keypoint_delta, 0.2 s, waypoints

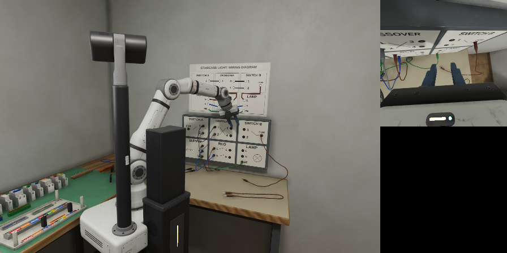R 282 207 1378, 45 85 27, 85 -33 -41, 32. Base. Camera 556, 0 16 99, 100 -2 0

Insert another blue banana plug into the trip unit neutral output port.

R439484507499501499499503498 B500500500
